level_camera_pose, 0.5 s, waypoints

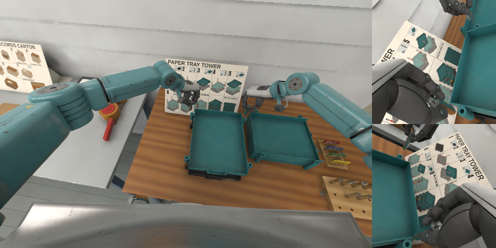R 276 507 427, 0 100 0, -67 0 74, 8, tips 15 35 124, 24 56 126, 7 59 126. L 22 507 458, 1 100 0, -76 1 -65, 8, tips 15 -34 124, 24 -57 125, 6 -55 125. Base. Camera 717, 0 83 56, 100 0 0
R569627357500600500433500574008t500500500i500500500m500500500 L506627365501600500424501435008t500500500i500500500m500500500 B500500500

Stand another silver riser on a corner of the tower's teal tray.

R571631356500600500433500574000t500504499i500498500m500498500 L508631364501600500424501435000t500497499i500502499m500501500 B500499500
